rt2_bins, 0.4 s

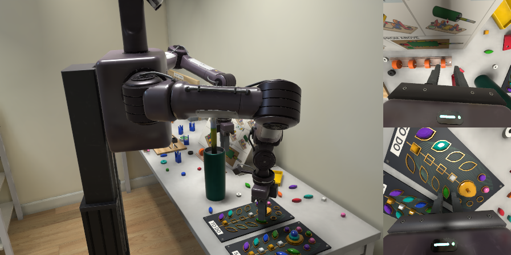R 411 -114 837, 0 0 -100, 55 84 0, 20. L 378 277 918, 0 0 -100, 15 -99 0, 34. Base. Camera 96 -957 1460, 11 94 -33, 99 -13 -5

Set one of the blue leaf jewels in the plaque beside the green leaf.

0 154 140 189 128 128 120 208 128 128 128 128 128 128 176 128 128 128
